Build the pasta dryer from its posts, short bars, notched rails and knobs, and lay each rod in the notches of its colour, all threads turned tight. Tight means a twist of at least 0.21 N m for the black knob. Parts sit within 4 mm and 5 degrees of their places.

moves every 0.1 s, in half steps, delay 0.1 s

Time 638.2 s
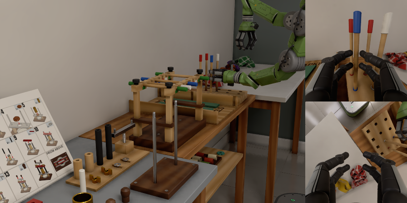C515 R634565784497600498411496455033t518475647i518525647m482524646r482475647e683524728 L580596745428500569569500572014t518515646i518485647m482486647r482514647e650561637

L500498497t500495500i500505500m500506500r500494500
Lt500499500i500501500m500503499r500498499
Lt500495498i500508497m500509496r500491496
Lt500490495i500515493m500516492r500485492
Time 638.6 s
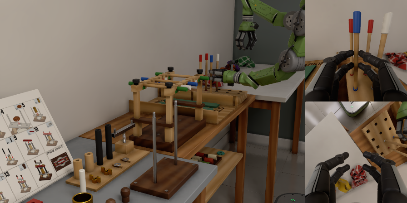C515 R634565784497600498411496455033t518475646i518525647m482524646r482475647e683524728 L580596745428500569569500572009t518513647i518487647m482488648r482513647e650561637

Lt500488494i500518491m500519490r500481491
Li500517492
L500488497
L500478497i500516493
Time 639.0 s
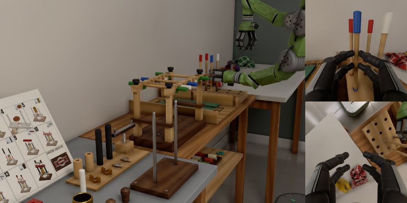C515 R634565784497600498411496455033t518475646i518525647m482524646r482475647e683524728 L580596745428500569569500572006t518511646i518489646m482489646r482512646e650561637

L502470499m500518492
L503466498
L502462496
L500460497
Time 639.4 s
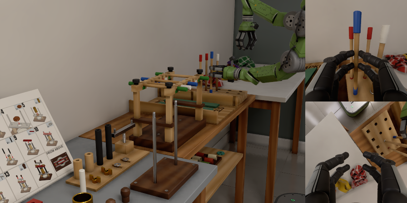C515 R634565784497600498411496455033t518475647i518525647m482524646r482475647e683524728 L581590745428500569569500572007t518511646i518489646m482489647r482511646e651562634

L500462497
L500468497
L500476497
L500484497
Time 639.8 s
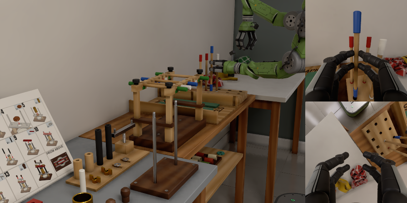C515 R634565784497600498411496455033t518475647i518525647m482524646r482475647e683524728 L580583745428500569569500572006t518511646i518489646m482489646r482512646e652562632

hold
hold
hold
L497478490499498496500
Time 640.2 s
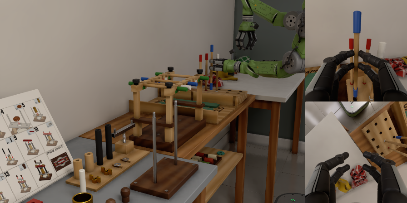C515 R634565784497600498411496455033t518475647i518525647m482524646r482475647e683524728 L580582745428500569569500572006t518511646i518489646m482489646r482512646e652562631

L491458479498494491500
L481448456495492484500
L469448435491490479500
L461448419490488475500
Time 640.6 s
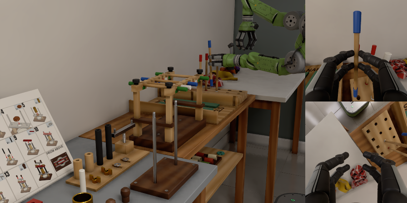C515 R634565784497600498411496455033t518475647i518525647m482524646r482475647e683524728 L577574739425508566566496575006t518511646i518489646m482489646r482512646e653561627

L456452410489488470500
L453458405488488469500e508478468
L451460406487490467500e502482480
L450464405485490466500
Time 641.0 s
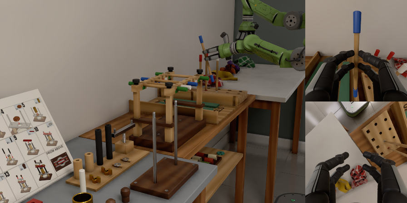C515 R634565784497600498411496455033t518475647i518525647m482524646r482475647e683524728 L567565719424530558557490581006t518511646i518489646m482489646r482512646e656557619

L447466404485492466500
L443470405485492466500
L441468406484494464500
L446472403481496464500
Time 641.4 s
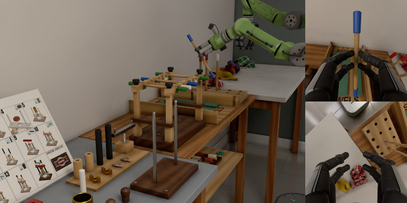C515 R634565784497600498411496455033t518475647i518525647m482524646r482475647e683524728 L556559700432553550550485585006t518511646i518489646m482489646r482512646e653552619

L450476399481496464500
L457480394480498465500
L460482391480498465500
L460486391480500468500
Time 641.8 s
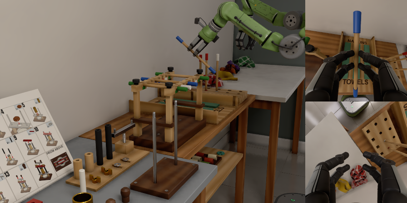C515 R634565784497600498411496455033t518475646i518525647m482524646r482475647e683524728 L546555678448575541545484588006t518511646i518489646m482489646r482512646e642545622

L457488391480502468500
L454496394478502469500
L451502396476502470500
L448510399476504470500
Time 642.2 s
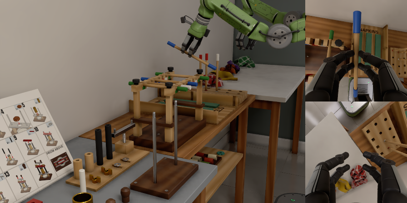C515 R634565784497600498411496455033t518475646i518525647m482524646r482475647e683524728 L537554656467590530543486589006t518511646i518489646m482489646r482512646e627534621

L445516401476506473500
L443522405476506476500
L441526409477506477500
L441530416478506482500
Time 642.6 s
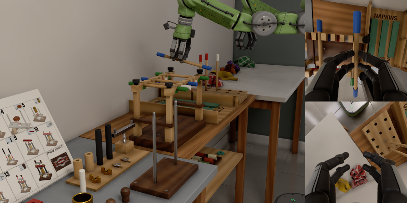C515 R634565784497600498411496455033t518475646i518525647m482524646r482475647e683524728 L526558635487598515545492589006t518511646i518489646m482489646r482512646e609521618

L445530424479506486500
L454526439481506489500
L465522456487504493500
L483526478492502496500
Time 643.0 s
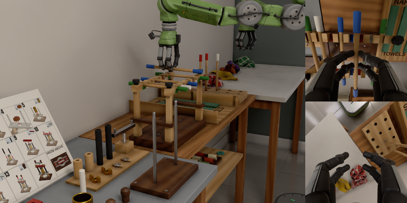C515 R634565783497600498411497455033t518475647i518525647m482524646r482475647e683524728 L515564620500600502548498587006t518511646i518489646m482489646r482512646e594510616

L497528492
L503520500
L503506500
hold
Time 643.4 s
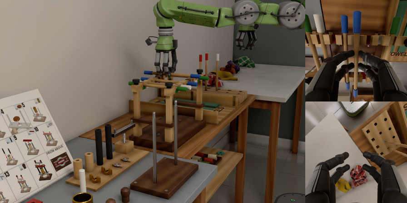C515 R634565783497600498411497455033t518475646i518525647m482524646r482475647e683524728 L513569618501600500549499587006t518511646i518489646m482489646r482512646e590510615

L503500500
hold
hold
hold
hold
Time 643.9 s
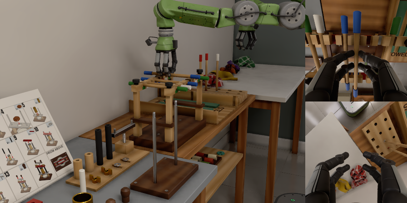C515 R634565784497600498411497455033t518475647i518525647m482524646r482475647e683524728 L513569618500600500549500587006t518511646i518489646m482489646r482512646e590510615

hold
L506498501
hold
L504498502
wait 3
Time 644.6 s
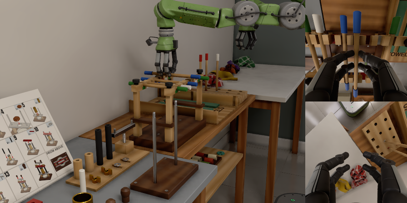C515 R634565784497600498411497455033t518475646i518525647m482524646r482475647e683524728 L513569618500600500549500587006t518511646i518489646m482489646r482512646e591510615

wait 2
L504504499501502502500
L503510498
L503514498
L504514499
L504518499
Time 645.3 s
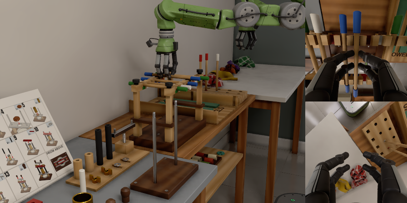C515 R634565784497600498411497455033t518475646i518525647m482524646r482475647e683524728 L513571618500600501550500587006t518511646i518489646m482489646r482512646e591512615

L504516499
L503510500500500503500
L503502500
hold
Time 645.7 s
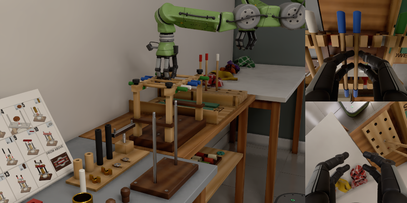C515 R634565784497600498411497455033t518475647i518525647m482524646r482475647e683524728 L514575618499600501550500587006t518511646i518489646m482489646r482512646e592514615

hold
Lt500491496i500512495m500514494r500486494
Lt500497499i500504498m500505498r500495498
Lt500501500i500499500m500499500r500501500
Lt500501500i500499500m500499500r500501500
Lt500502500i500499500m500498500r500502500
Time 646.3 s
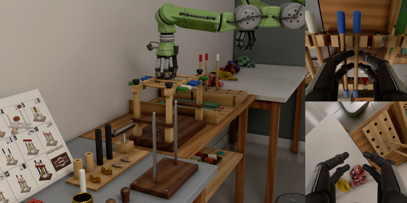C515 R634565784497600498411497455033t518475646i518525647m482524646r482475647e683524728 L514574618499600500550500587009t518512647i518488646m482488647r482513647e592514615

Li500498500m500498500
hold
Lm500498500
Lt500501500i500498500m500496500r500502500
L502496499t500503500i500495500m500492500r500504500
L502494499t500504500i500494501m500492501
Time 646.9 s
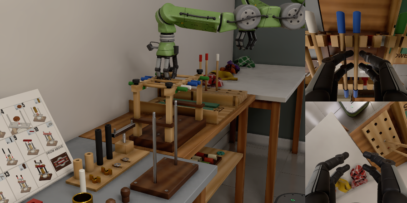C515 R634565784497600498411496455033t518475647i518525647m482524646r482475647e683524728 L514574618499600500550500587013t518515647i518486646m482487646r482515647e592514615

L503492498i500494501m500492501
L503494498i500495501m500493501
Lm500494501
Li500497500
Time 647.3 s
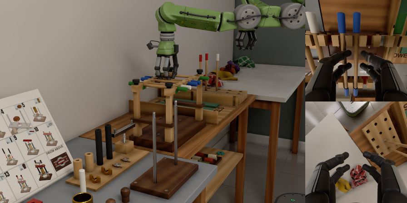C515 R634565784497600498411496455033t518475646i518525647m482524646r482475647e683524728 L514573618499600500550500587022t518518647i518481647m482481646r482518647e592514615

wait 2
L502482499
L503466500i500499501m500497502
L513466513498500501500i500502500m500500501
L526478533497500502500i500503500m500504500
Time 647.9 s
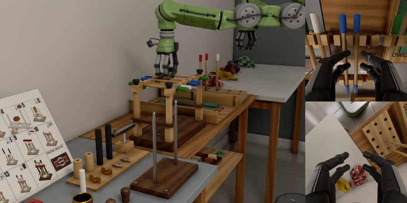C515 R634565784497600498411497455033t518475647i518525647m482524646r482475647e683524728 L514570618499600500550500587024t518518647i518478647m482477647r482518647e592512615

L539484556496498508500m500504499
L550486573496498514500
L561488584499500521500
L565490589504502528500
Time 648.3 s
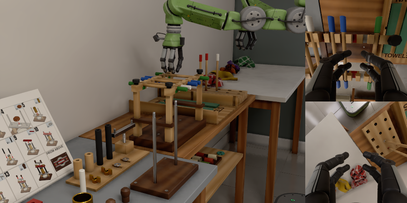C515 R634565783497600498411497455033t518475646i518525647m482524646r482475647e683524728 L520566629492600498549506587022t518518647i518481647m482481647r482518647e601517620

L566492590509504531500
L566494590510506533500e595554514
L568500589510508533500e597550507
L568504589512508531500
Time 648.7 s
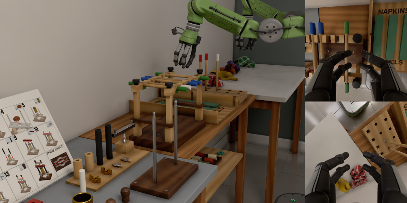C515 R634565784497600498411497455033t518475646i518525647m482524646r482475647e683524728 L533564648470595503549513586021t518518647i518481647m482481647r482518647e622530624

L567508587513510533500
L565510589516510533500t500501500r500501500
L567518587518512532500
L567520585518512532500
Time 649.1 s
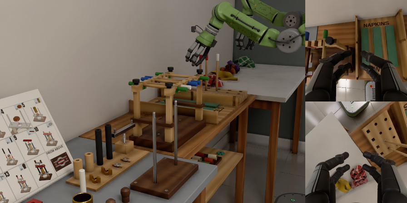C515 R634565784497600498411497455033t518475647i518525647m482524646r482475647e683524728 L547565667448585514551517584022t518519647i518481647m482481647r482519647e642540623

L567526582519512531500
L567530582521514529500
L566532580521514529500
L566534580522514528500i500499500m500499500
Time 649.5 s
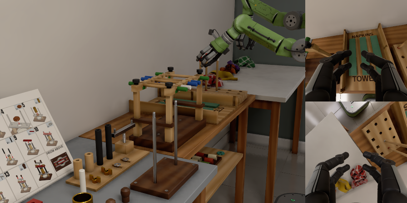C515 R634565784497600498411496455033t518475646i518525647m482524646r482475647e683524728 L560570686433568529554518582022t518519647i518481647m482481647r482519647e656549616

L568538579524514527500
L566540577525516526500
L564542577525514526500
L562544578526514523500
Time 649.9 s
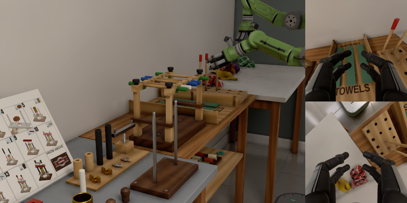C515 R634565784497600498411496455033t518475647i518525647m482524646r482475647e683524728 L574576703425548546559516579023t518519647i518481647m482480647r482519647e661554609

L563544583526514520500
L560546582528512519500
L557546582526510517500
L557544582527510514500
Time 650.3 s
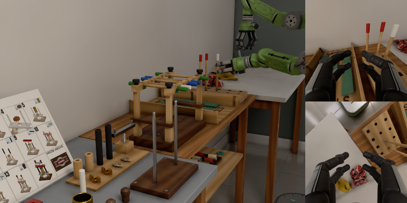C515 R634565784497600498411497455033t518475646i518525647m482524646r482475647e683524728 L587585721424526559563511577023t518519647i518480647m482480647r482519647e660560611

L555540579527510512500
L550536573524508511500
L540528560519506508500
L529518546515506506500
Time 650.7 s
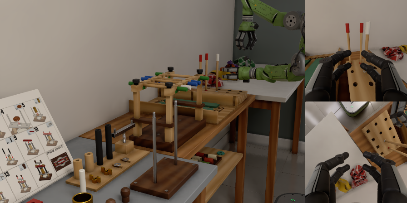C515 R634565784497600498411496455033t518475646i518525647m482524646r482475647e683524728 L599594738426507567567504574023t518519647i518480647m482480647r482519647e657563625

L506508531
L487502523503502500500
L486498511
L492498503
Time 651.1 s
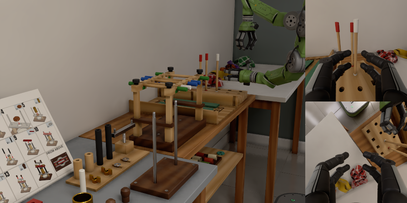C515 R634565784497600498411496455033t518475647i518525647m482524646r482475647e683524728 L601596747428500569569501572023t518519647i518480647m482480647r482519647e656562635

hold
hold
hold
hold
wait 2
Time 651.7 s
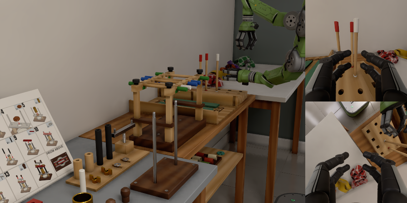C515 R634565784497600498411496455033t518475646i518525647m482524646r482475647e683524728 L600596747428500569569500572023t518519647i518480647m482480647r482519647e656561636

hold
L499498496
hold
L499498496
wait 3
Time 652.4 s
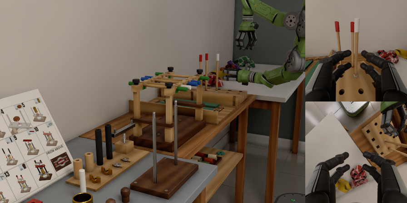C515 R634565784497600498411496455033t518475647i518525647m482524646r482475647e683524728 L600596747428500569569500572023t518519647i518480647m482480647r482519647e656562635

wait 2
L487500510502500499500
L475500523
L465498533
L465498533
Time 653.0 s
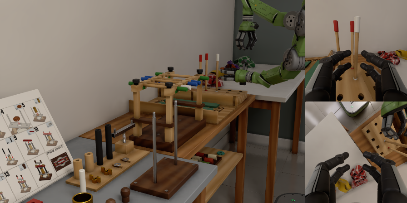C515 R634565784497600498411496455033t518475646i518525647m482524646r482475647e683524728 L596596750428500569569500572023t518519647i518480647m482480647r482519647e655561639

L470496529
L476498519
L489498509
L497498500
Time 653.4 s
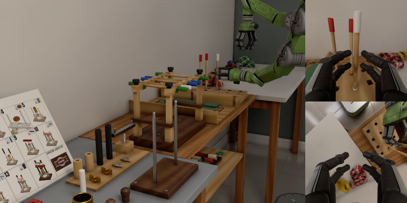C515 R634565784497600498411496455033t518475647i518525647m482524646r482475647e683524728 L590596756428500569569500572023t518519647i518480647m482480647r482519647e651557647

hold
Lt500497500i500503500m500503500r500497500
Lt500495500i500505500m500505500r500495500
Lt500495500i500505500m500505500r500495500
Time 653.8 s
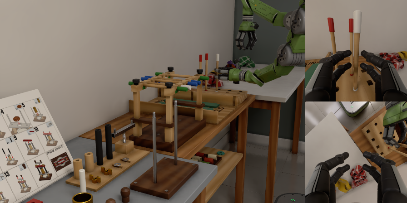C515 R634565784497600498411496455033t518475646i518525647m482524646r482475647e683524728 L590596756428500569569500572020t518518647i518482647m482481647r482518647e651557648

Lt500495500i500505500m500505500r500495500
Lt500495500i500505500m500505500r500495500
Lt500495500i500505500m500505500r500495500
Lt501500500i500501500m500501500r500494500
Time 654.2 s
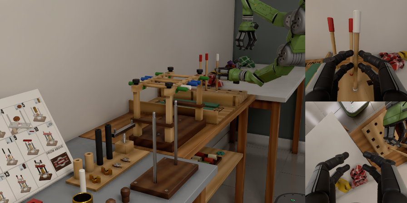C515 R634565784497600498411496455033t518475646i518525647m482524646r482475647e683524728 L590596757428500569569500572010t518512647i518486647m482487647r482513647e651557648

Lt500496498i500507497m500507497r500493497
Lt500491495i500515493m500514493r500487493
Lt500487493i500520490m500520490r500482490
Lt500488494i500519491m500519491
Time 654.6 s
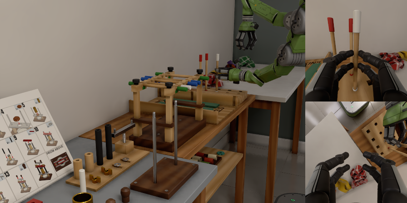C515 R634565784497600498411496455033t518475647i518525647m482524646r482475647e683524728 L590596757428500569569500572007t518511646i518488646m482488646r482511646e651557648

L500488497t500488495m500518492r500483492
L500478497
L502470496
L502466496
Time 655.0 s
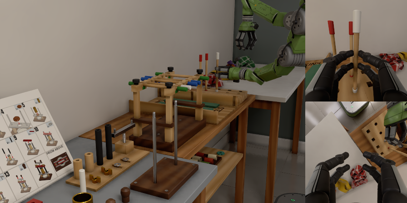C515 R634565784497600498411496455033t518475647i518525647m482524646r482475647e683524728 L590594757428501569569500572007t518510646i518488646m482488646r482510646e651557647

L502462499
L502460499
L500462497
L500466497
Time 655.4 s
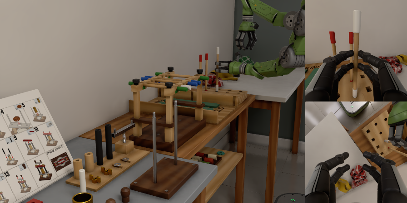C515 R634565784497600498411496455033t518475647i518525647m482524646r482475647e683524728 L590586757428501569569500572007t518510646i518488646m482488646r482510646e652558643

L500476497
L500486497
hold
hold
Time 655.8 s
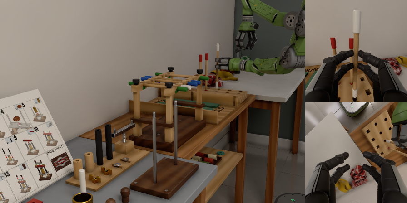C515 R634565784497600498411496455033t518475647i518525647m482524646r482475647e683524728 L590582757428501569569500572007t518510646i518488646m482488646r482510646e653559641

L502498496
hold
L501496494
L496488488499498498500
L489476476495498494500
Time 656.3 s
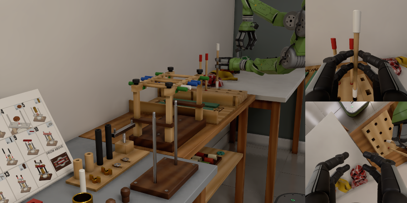C515 R634565784497600498411496455033t518475646i518525647m482524646r482475647e683524728 L590582756428501569569500572007t518510646i518488646m482488646r482510646e653559641

L480466455493496488500
L472460436489494483500
L464454419485492478500
L458450411483492475500
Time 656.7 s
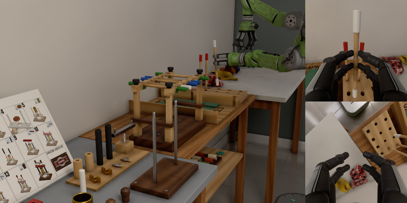C515 R634565784497600498411496455033t518475646i518525647m482524646r482475647e683524728 L585575746426513566566498575007t518510646i518488646m482488646r482510646e654559632

L455450408482490474500
L454450406482490471500e504476466
L454456406481492469500
L453460405480492468500
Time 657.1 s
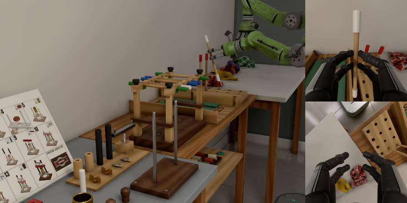C515 R634565784497600498411496455033t518475646i518525647m482524646r482475647e683524728 L575565726427536558561495579007t518510646i518488646m482488646r482510646e655554622

L451466403478492466500
L452472400478492466500
L449480400477494467500
L446484400477494467500
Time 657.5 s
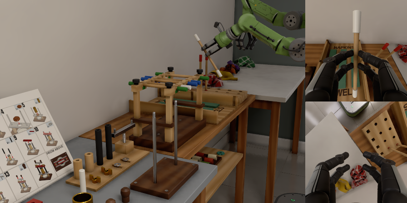C515 R634565784497600498411496455033t518475646i518525647m482524646r482475647e683524728 L565559706436560548556493583007t518510646i518488646m482488646r482510646e654548620

L445484401478492466500
L443480402478492466500
L441476404477494467500
L439476403477496467500
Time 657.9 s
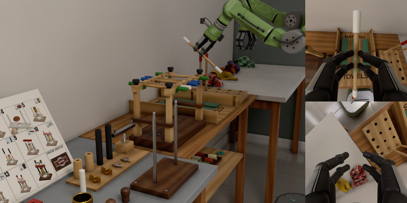C515 R634565784497600498411496455033t518475646i518525647m482524646r482475647e683524728 L554556685451580535552494585007t518510646i518488646m482488646r482510646e645540624

L437482402478496466500
L437492402480496468500
L439504403479498471500
L440514405479498473500
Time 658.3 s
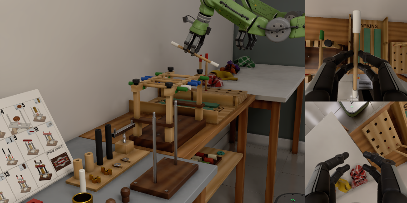C515 R634565784497600498411496455033t518475647i518525647m482524646r482475647e683524728 L541554665471593522549495587007t518510646i518488646m482488646r482510646e628528626

L443522405480498475500
L444528407480500475500
L448532411483502478500
L451530419485500481500
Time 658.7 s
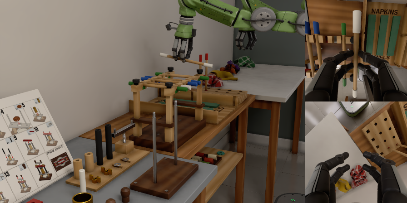C515 R634565784497600498411496455033t518475646i518525647m482524646r482475647e683524728 L529559645490599508548497588007t518510646i518488646m482488646r482510646e611517624

L461528431487500487500
L472524448491502492500
L486526473
L497526490
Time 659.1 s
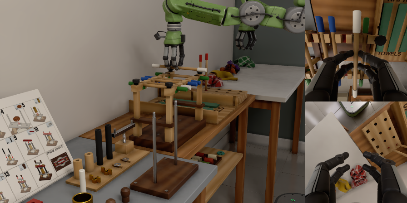C515 R634565784497600498411497455033t518475647i518525647m482524646r482475647e683524728 L521565632500600501549499587007t518510646i518488646m482488646r482510646e599511621

L502520499
L503508500
hold
hold
